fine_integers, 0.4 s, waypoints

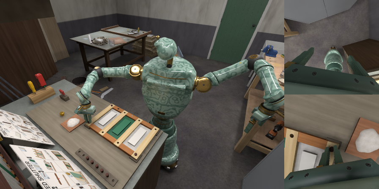R 460 -462 63, 17 5 -98, 26 -96 0, 14. L 282 538 217, 0 -1 -100, 70 -71 1, 110. Base. Camera 978 119 827, -75 -26 -61, -34 94 1
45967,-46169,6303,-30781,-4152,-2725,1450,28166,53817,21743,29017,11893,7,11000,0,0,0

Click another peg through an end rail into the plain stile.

45922,-46183,4932,-30766,-4156,-2608,585,28269,53763,21744,29026,11895,-5,11000,5,2,3
